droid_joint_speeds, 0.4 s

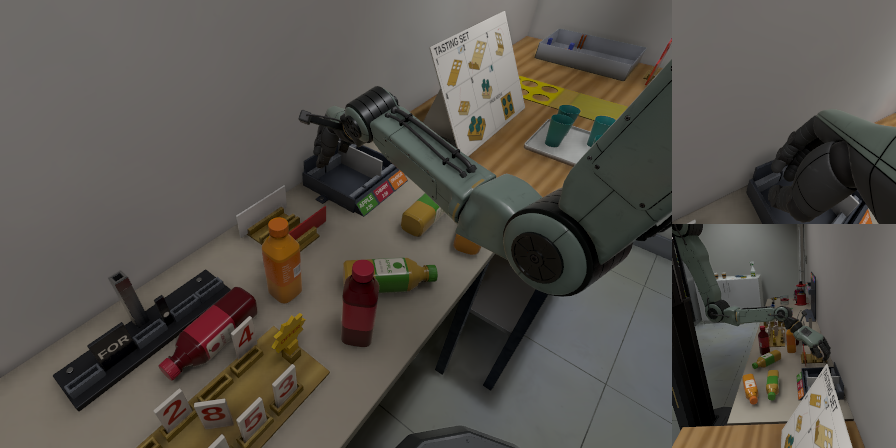R joints 6 7 89 -18 -48 50, 687 -83 106, 35 14 -93, 71 -69 17, 15, tips 20 39 148, 31 73 150, 8 74 150, -14 49 80. Torso joints 780. Base. Camera 86 388 606, 56 -48 -68, -64 -77 2

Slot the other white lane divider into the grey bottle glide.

[0.00, -0.10, 0.06, 0.73, 0.32, -0.96, 0.86, 0.000, 0.000, 0.000, 0.000, 0.000, 0.000, 0.000, 0.000, 0.000, 0.000, 0.000, 0.000, 0.000, 0.000, 0.000, 0.000]
